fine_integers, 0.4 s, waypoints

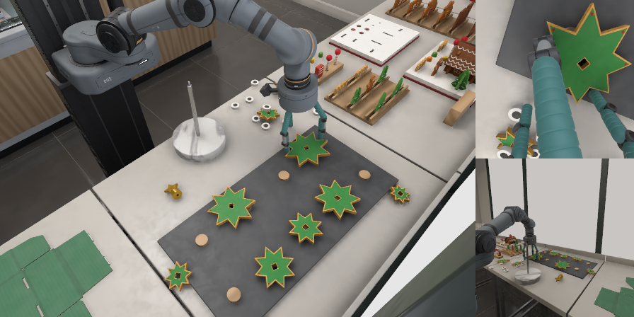R 682 277 24, 10 8 -99, 91 -42 6, 105. Base. Camera 1048 -294 725, -48 42 -77, 69 72 -3
68228,27717,2386,-26265,-16838,-2047,10500,0,0,0

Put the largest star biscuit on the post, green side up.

68224,27721,2388,-26339,-16871,-1987,8901,1,-1,0
